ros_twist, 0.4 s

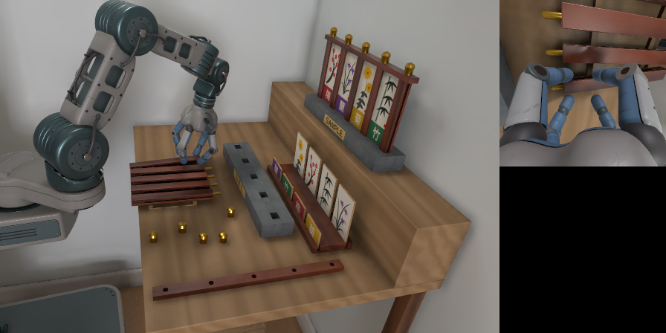R 489 95 39, -21 1 -98, -69 71 15, 50, tips 0 -34 157, 35 0 157, 0 35 157, -35 0 157. Base. Camera 250 -878 595, 35 79 -50, 93 -36 9

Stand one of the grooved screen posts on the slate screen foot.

twist: {linear: {x: -0.001, y: -0.001, z: -0.020}, angular: {x: 0.00, y: 0.00, z: 0.00}}
gripper: {position: 0.050}
thumb: {thumb_x: 0.000, thumb_y: 0.000, thumb_z: 0.000}
index: {index_x: 0.000, index_y: 0.000, index_z: 0.000}
middle: {middle_x: 0.000, middle_y: 0.000, middle_z: 0.000}
ring: {ring_x: 0.000, ring_y: 0.000, ring_z: 0.000}
cmd_vel: {linear: {x: 0.000, y: 0.000}, angular: {z: 0.000}}
